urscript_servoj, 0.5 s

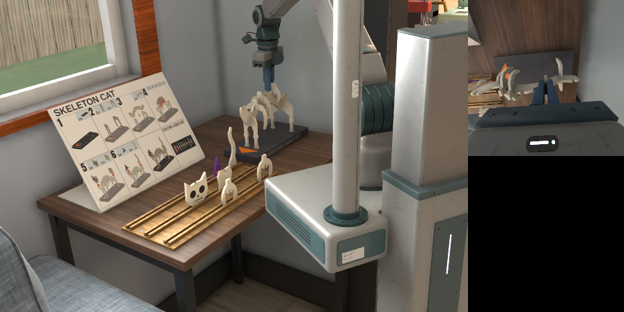R joints 8 40 7 79 -5 60 -30, 658 -32 946, 1 0 -100, 51 -86 0, 5. Torso joints 488. Base. Camera -898 685 1430, 86 -32 -39, -37 -93 -7
servoj([0.1350, 0.6974, 0.1284, 1.3845, -0.0901, 1.0549, -0.5244])
rq_move(242)
set_torso([0.488])
set_base([0.000, 0.000, 0.0000])

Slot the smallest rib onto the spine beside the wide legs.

servoj([0.1343, 0.7135, 0.1268, 1.3974, -0.0920, 1.0262, -0.5228])
rq_move(255)
